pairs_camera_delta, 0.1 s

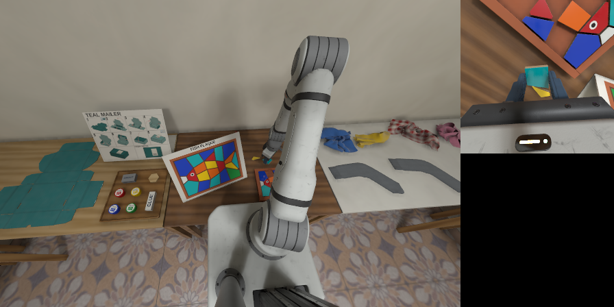R 217 34 887, 0 56 83, -67 62 -42, 39. Base. Camera 820, 0 -56 -83

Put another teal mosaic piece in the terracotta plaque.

position x=+8 y=+40 z=-22 rotation rx=-0.5 ry=+11.0 rz=+16.2 grip=-5 | base forward=+0 left=+0 turn_left=+0.0
